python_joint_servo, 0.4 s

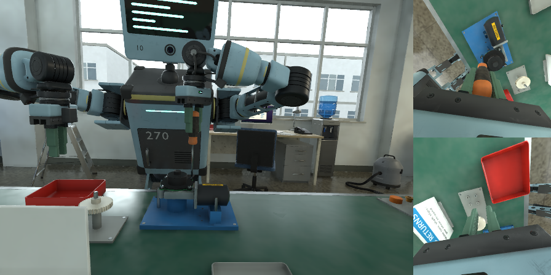R joints 138 55 -95 118 -77 94 -26, 441 -249 188, 0 0 -100, -100 2 0, 19. L joints 134 31 -76 121 113 -102 -36, 366 101 251, 0 1 -100, 77 -64 -1, 29. Torso joints 372. Base. Camera 995 107 318, -99 6 -15, 5 100 4
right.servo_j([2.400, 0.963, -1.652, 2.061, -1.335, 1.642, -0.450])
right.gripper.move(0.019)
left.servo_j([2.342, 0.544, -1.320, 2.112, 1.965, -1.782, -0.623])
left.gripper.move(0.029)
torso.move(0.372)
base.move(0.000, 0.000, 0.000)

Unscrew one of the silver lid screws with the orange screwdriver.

right.servo_j([2.397, 0.964, -1.654, 2.062, -1.338, 1.639, -0.450])
left.servo_j([2.234, 0.507, -1.213, 2.105, 1.918, -1.875, -1.546])
left.gripper.move(0.000)
torso.move(0.373)
